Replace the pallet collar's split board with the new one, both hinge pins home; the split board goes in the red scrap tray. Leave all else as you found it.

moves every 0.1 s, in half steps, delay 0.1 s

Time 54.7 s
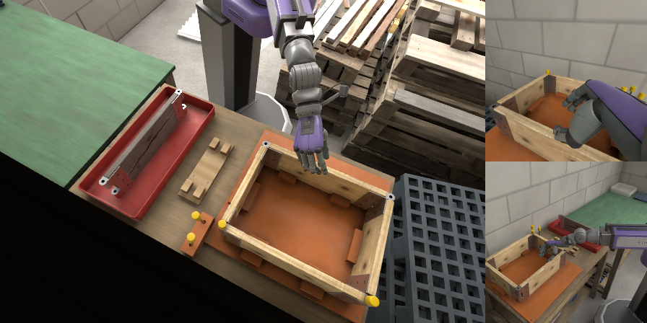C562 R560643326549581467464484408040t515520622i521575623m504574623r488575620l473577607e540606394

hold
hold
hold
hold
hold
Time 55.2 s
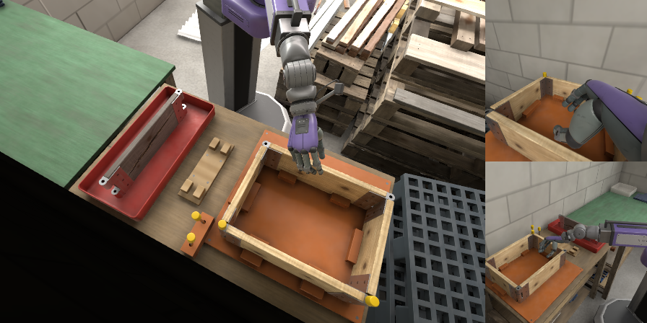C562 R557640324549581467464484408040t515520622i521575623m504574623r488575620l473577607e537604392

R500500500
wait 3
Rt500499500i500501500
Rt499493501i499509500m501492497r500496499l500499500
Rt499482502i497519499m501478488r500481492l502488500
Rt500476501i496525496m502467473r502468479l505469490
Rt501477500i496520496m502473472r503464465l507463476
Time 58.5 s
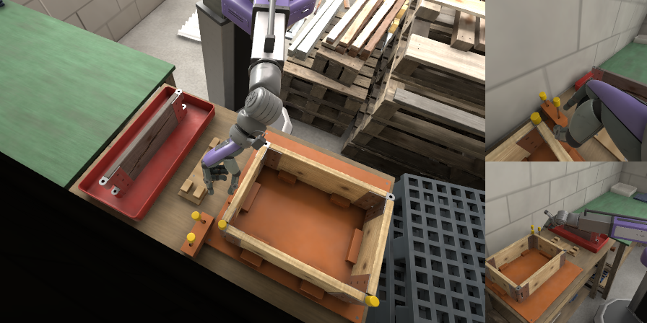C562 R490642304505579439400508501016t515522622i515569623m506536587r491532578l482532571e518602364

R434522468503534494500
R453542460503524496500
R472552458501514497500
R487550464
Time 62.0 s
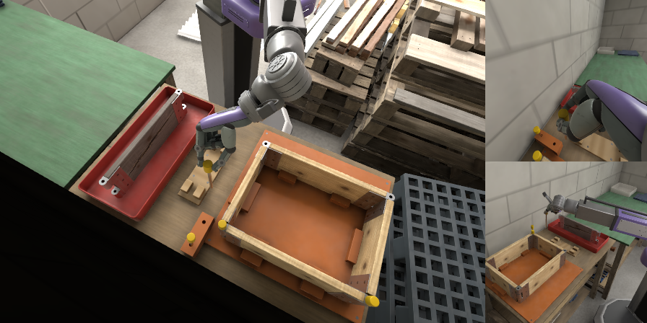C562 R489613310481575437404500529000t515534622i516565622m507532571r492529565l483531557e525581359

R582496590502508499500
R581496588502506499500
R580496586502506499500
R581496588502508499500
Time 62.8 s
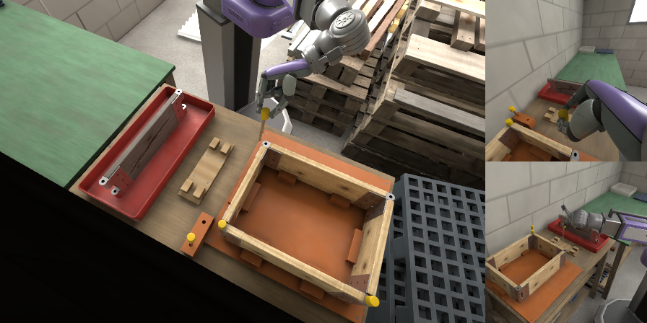C562 R521613345475576440408500538000t515534622i516565622m507532570r492529564l483531557e552580390

R512540514502502499500
R502524503
hold
hold
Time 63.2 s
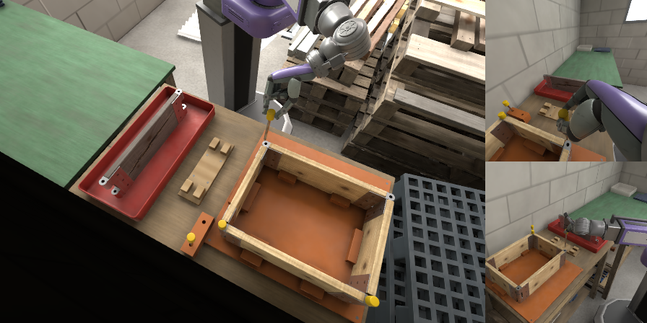C562 R524619348474576440408500539000t515534622i516565622m507532570r492529564l483531557e556586394

hold
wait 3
R504506503499500498500
R506514506498500497500
R506520506
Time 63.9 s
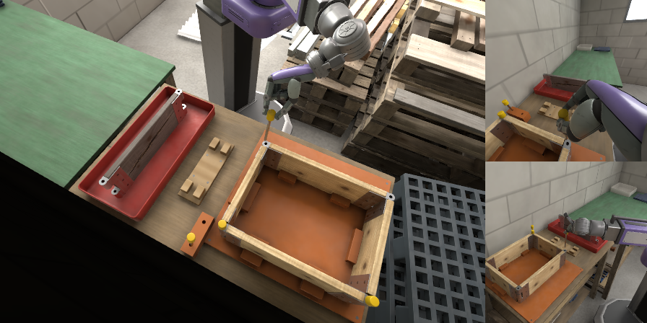C562 R524620349475576440408501539000t515534622i516565622m507532570r492529564l483531557e556586394

R502522503
R500524500
R500528500
R500538500
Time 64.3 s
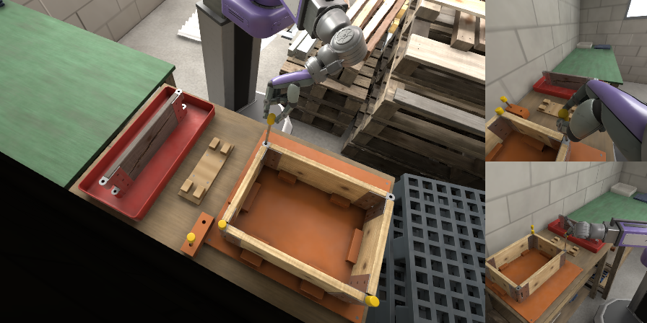C562 R524625349476576440408501539000t515534622i516565622m507532570r492529564l483531557e556590395

R499548503
R499552503
R500554500t502509498
R500556500
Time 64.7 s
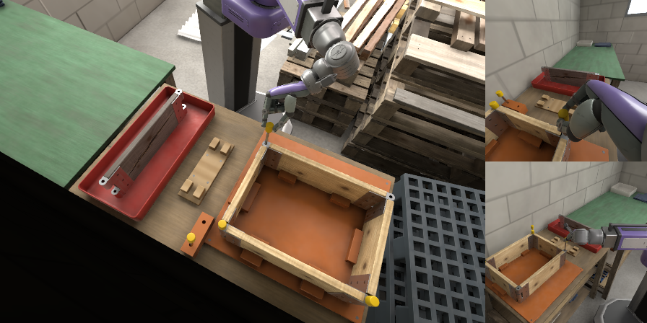C562 R524635349476576440408501539000t515534622i516565622m507532570r492529564l483531557e556597395

R500556500
R499554503
R499550503
R499542503
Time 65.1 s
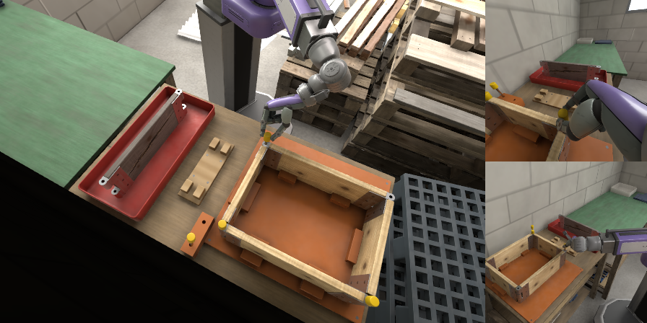C562 R525646349476576440408501539000t516534622i516565623m507532570r492529564l483531557e557607395

R500530500
R500516500
hold
hold
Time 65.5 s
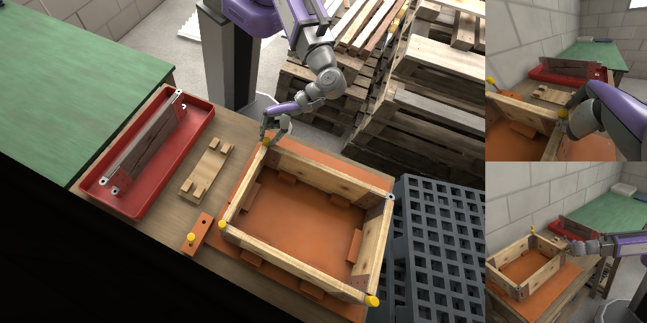C562 R525652349476576440408501539000t516534622i516565622m507532570r492529564l483531557e557612395

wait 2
Rt500504498i500496499r500500499
Rt500501500i500501500r500501500
Rt500499500r499500500
Ri500501500r499500500
R498500501t500499500i500501500r500500499
Rt500499500i500501500r500500499
Rt500495499i500505500m500500501r501500500l500500501
Rt500491499i500506500m500500503r500501506l500501504
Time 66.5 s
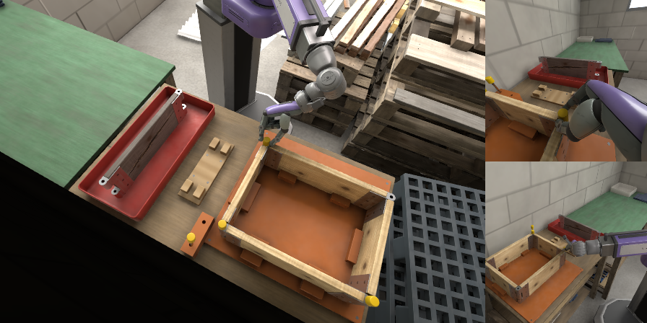C562 R525652349476576440408501539004t516531622i516567623m507532570r492529565l483531557e557612395

Rt499493500m500502511r500501507l500500506
Ri499502500m500501508r499501505l500500510
R500484504i499500500m499502511r499501508l500501507
R504458511i499499500m499502507r500501503
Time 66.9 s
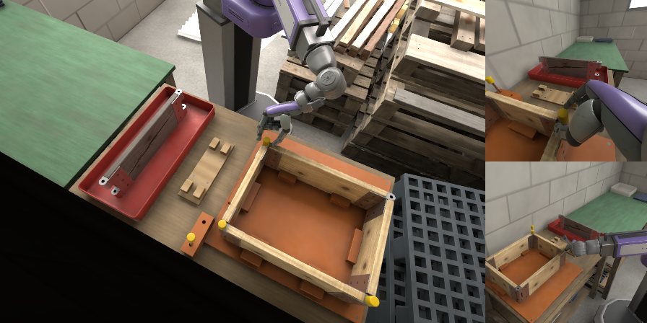C562 R524652349476576440408501539015t516524622i516573623m507533578r492530571l482531563e556612395

R493444499500498500500m499503507r500501503l500501502
R471450468499496503500m500501503r500501502l500501502
R448466435498494505500m500501503
R435486415498494508500r500500502l500500504
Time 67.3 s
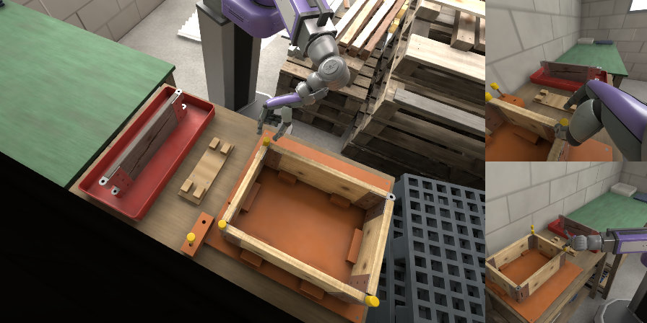C562 R523643348476576440407501538016t515523622i515572623m506536585r491531576l482532567e555605394

R431498408498494508500r500500501l500500503
R429502405497494506500
R429502405497492506500
R428502407497492506500
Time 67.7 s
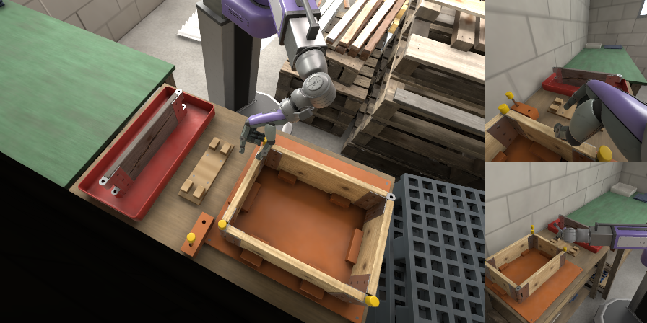C562 R509642329475575438406497534016t515523622i515572623m506536587r491531578l482532570e545606378

R428502407498492508500
R430502406498492508500
R430502406497492506500
R428502407497494506500
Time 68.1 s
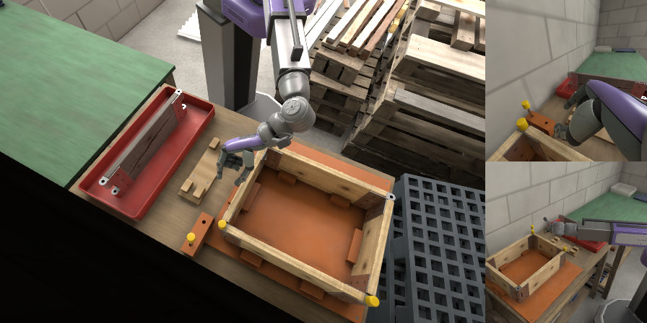C562 R496642310475573436405493529016t515523622i515572623m506536587r491531578l482532570e534608362

R431506408497494506500
R437514411497494506500
R446526423497494506500
R460542435
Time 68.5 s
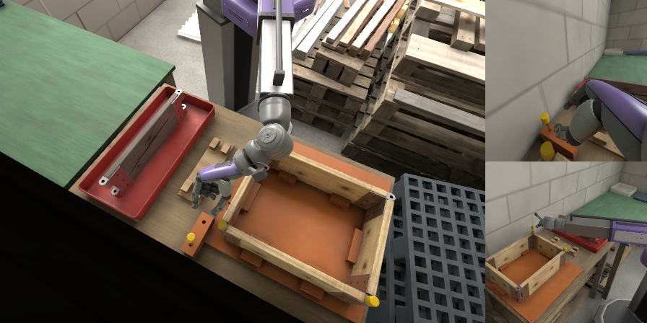C562 R482643291475571434404490525016t515523622i515572623m506536587r491531578l482532570e522611345

R473550451
R484550463
R492536477
R497516490
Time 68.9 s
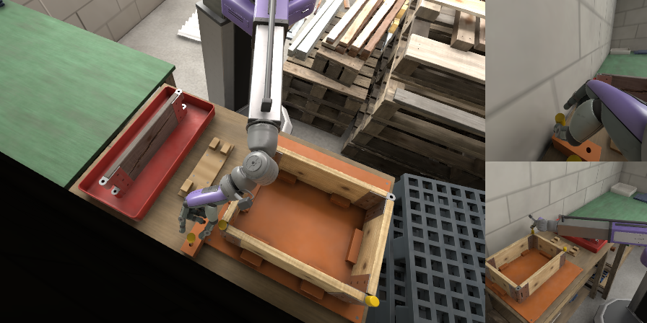C562 R476653280475570433404488524016t515523622i515572623m506536587r491531578l482532570e517620334

hold
hold
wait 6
Rt500504500
Rt500506500i500498501
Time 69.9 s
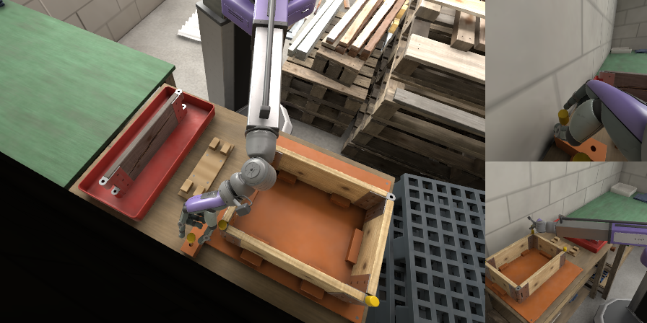C562 R475655278475570433404488524016t515523622i515572623m506536587r491531578l482532570e516622333

hold
Rt500505500i500498500
Rt499505500i500495500
Rt500505500i501493500
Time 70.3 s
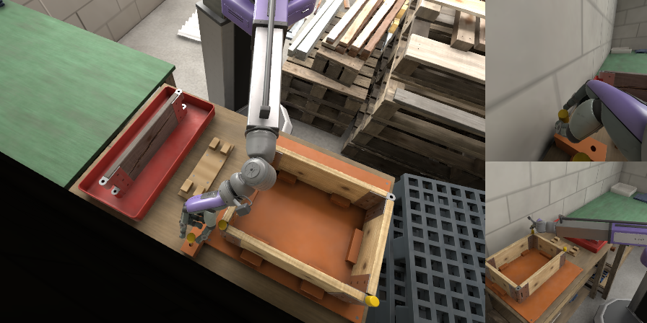C562 R475655278475570433404488524008t515530622i515570623m506536587r491531578l482532570e516622333

Rt500505500i501496500
Rt500502500i500496500
Rt500504498m500500499r500500499l501500500
Rt501508497i501492499m500499496r500499496l501499497
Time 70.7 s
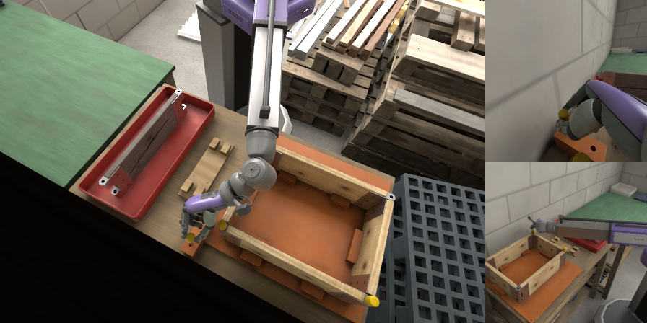C562 R475655278475570433404488524003t515533623i515566623m506536587r491531578l482532570e516622333

R502482503t501510496m500498496l502499496
R506454503i501491498m500498496r500499496
R510424506499500498500t501510497m500498496r500499496l502499496
R512404505500500496500i501491498m500498496r500499496l501499496
